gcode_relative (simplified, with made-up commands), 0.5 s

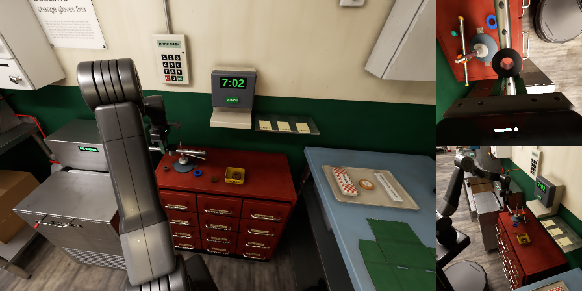R 616 -174 204, 0 1 -100, -79 62 1, 21. Base. Camera -94 -45 756, 68 -40 -62, -51 -86 0

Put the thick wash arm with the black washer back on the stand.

G91 G1 X68.6 Y-58.4 Z14.8 A-0.4 B0.0 C0.0 S0.0
